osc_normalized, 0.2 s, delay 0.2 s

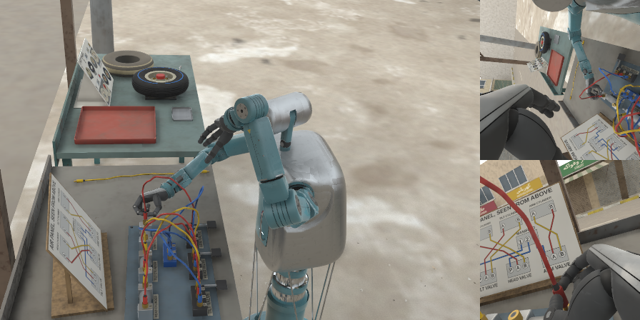R 571 -61 926, 19 88 -43, 98 -17 8, 2, tips 18 34 106, 19 58 107, 7 45 63. L 387 277 1392, 58 5 -81, 0 100 6, 96, tips 15 12 123, 21 -106 124, 4 -106 125. Base. Camera 535 1664 2153, -15 -86 -49, -99 14 7

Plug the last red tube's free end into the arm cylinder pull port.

[-0.003, 0.000, -0.019, 0.002, -0.022, 0.000, 1.00, 0.003, 0.025, -0.019, 0.008, -0.022, -0.019, 0.000, 0.000, 0.000, 0.000, 0.000, 0.000, 0.000, 0.000, 0.000, -1.00, 0.000, 0.000, 0.000, 0.000, 0.000, 0.000, 0.000, 0.000, 0.000, 0.000, 0.000, 0.000]
